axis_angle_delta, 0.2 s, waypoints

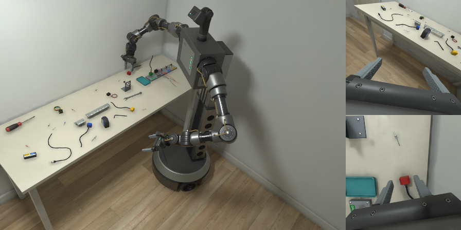R 419 -566 62, 13 12 -98, 68 -73 0, 54. L 467 371 121, 68 -47 -55, -55 -83 3, 110. Base. Camera 790 1438 1404, -30 -68 -67, -95 29 12

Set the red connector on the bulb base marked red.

right position: -0.2 -0.2 -0.7
left position: 0.0 0.0 0.0
base: 0.0 0.0 0.0
